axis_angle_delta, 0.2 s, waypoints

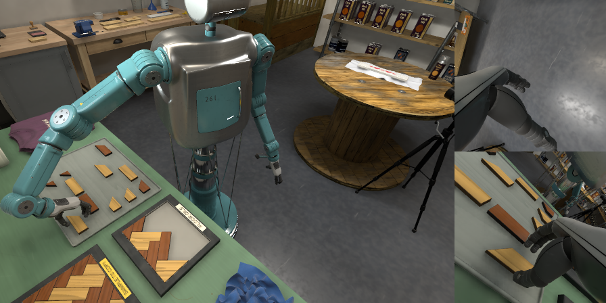R 134 -614 844, 0 0 -100, -26 97 0, 48, tips 15 16 125, 24 78 126, 6 78 126. L 152 391 576, -34 24 -91, -94 -1 34, 96, tips 15 12 123, 21 -106 124, 4 -106 125. Base. Camera 854 -474 1680, -61 44 -66, 54 84 7

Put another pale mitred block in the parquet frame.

right position: 0.0 0.0 -0.8; rotation: -0.64 0.75 -0.17 0.2; gripper: 4.8; thumb: 0.0 0.0 0.0; index: 0.0 0.0 0.0; middle: 0.0 0.0 0.0
left position: 0.0 0.0 0.0
base: 0.0 0.0 0.0
